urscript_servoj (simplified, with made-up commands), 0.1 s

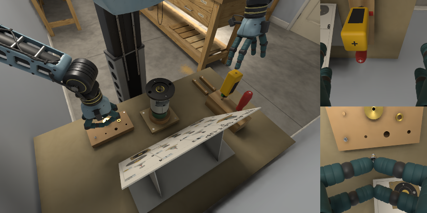R joints 44 93 -84 130 63 -59 -27, 284 -350 946, 1 0 -100, 31 95 0, 0, tips 19 -8 109, 19 8 109, -19 6 108, -19 -6 108. L joints 66 48 -70 116 62 -87 -38, 486 150 1095, 31 -6 -95, 19 98 0, 112, tips 19 66 131, 19 -66 131, -19 -66 131, -19 66 131. Torso joints 854. Base. Camera 631 -408 1442, -43 42 -80, 67 74 2
right: servoj([0.7764, 1.6155, -1.4730, 2.2689, 1.0953, -1.0305, -0.4651])
right: rq_move(255)
right: set_thumb([0.019, -0.008, 0.109])
right: set_index([0.019, 0.008, 0.109])
right: set_middle([-0.019, 0.006, 0.108])
right: set_ring([-0.019, -0.006, 0.108])
left: servoj([1.1565, 0.8437, -1.2294, 2.0224, 1.0837, -1.5128, -0.6607])
left: rq_move(0)
left: set_thumb([0.019, 0.066, 0.131])
left: set_index([0.019, -0.066, 0.131])
left: set_middle([-0.019, -0.066, 0.131])
left: set_ring([-0.019, 0.066, 0.131])
set_torso([0.854])
set_base([0.000, 0.000, 0.0000])

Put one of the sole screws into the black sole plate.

right: servoj([0.8628, 1.5710, -1.3605, 2.3911, 1.1899, -1.2438, -0.5447])
right: set_thumb([0.019, -0.004, 0.107])
right: set_index([0.019, 0.002, 0.106])
right: set_middle([-0.019, 0.003, 0.105])
right: set_ring([-0.019, -0.003, 0.106])
left: servoj([1.1566, 0.8431, -1.2293, 2.0209, 1.0839, -1.5124, -0.6616])
